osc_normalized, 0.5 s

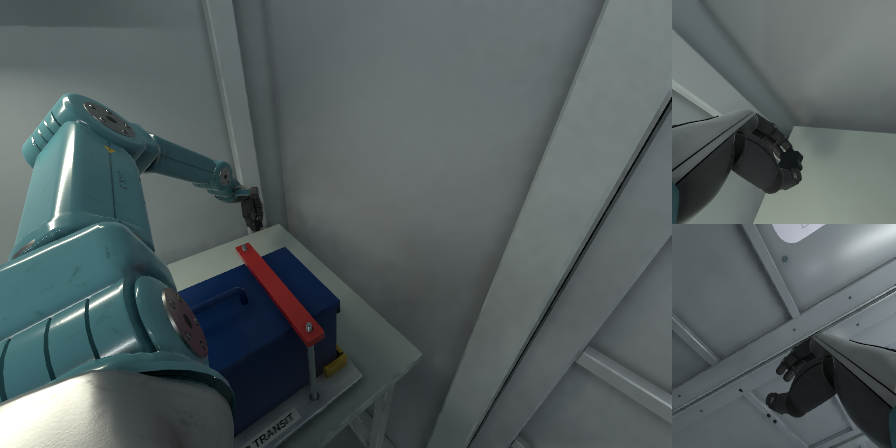R 433 -444 836, 43 -31 -85, 89 -1 46, 30, tips 15 24 124, 21 69 125, 4 69 125. L 354 785 820, 10 -6 -99, -58 -81 -1, 28, tips 14 -25 124, 22 -68 125, 4 -68 125. Base. Head 57 33. Camera 167 75 1265, 46 70 -54, 84 -54 0

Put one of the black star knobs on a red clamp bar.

[0.000, 0.000, 0.000, 0.000, 0.000, 0.000, 0.38, 0.000, 0.000, 0.000, 0.000, 0.000, 0.000, 0.000, 0.000, 0.000, -0.018, -0.219, 0.048, -0.008, -0.002, -0.519, 0.72, 0.007, -0.006, -0.001, 0.000, 0.000, 0.000, 0.000, 0.000, 0.000, 0.000, 0.000, 0.000, 0.000, 0.000]
